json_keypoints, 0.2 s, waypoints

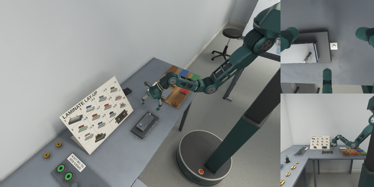R 405 426 98, 15 16 -98, -42 -88 -21, 103, tips 0 -60 153, 52 30 153, -52 30 153. Base. Camera -84 947 934, 52 -46 -72, -66 -75 -1
{"arm": {"points": [386.3, 406.8, 214.8, 430.7, 480.0, 110.6, 378.7, 371.6, 84.8], "thumb": [0.0, -59.8, 153.0], "index": [51.7, 29.9, 152.6], "middle": [-51.8, 29.9, 153.1]}, "base": [0.0, 0.0, 0.000]}

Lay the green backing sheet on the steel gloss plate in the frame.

{"arm": {"points": [399.4, 296.0, 216.2, 468.7, 376.7, 133.0, 409.2, 280.7, 82.4], "thumb": [0.0, -59.4, 152.9], "index": [51.3, 29.9, 152.5], "middle": [-51.8, 29.6, 153.1]}, "base": [-0.1, 0.0, 0.001]}
